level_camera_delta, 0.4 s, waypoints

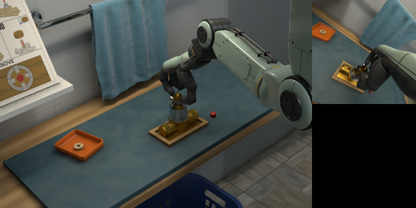R 25 695 1134, 0 100 0, -62 0 79, 19, tips 22 30 128, 23 83 130, 8 52 89, -13 48 79. Camera 814, -3 53 85, 100 6 0

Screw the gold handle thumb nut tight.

R499500500499449500499t500499500i500500500m500500500r500500499
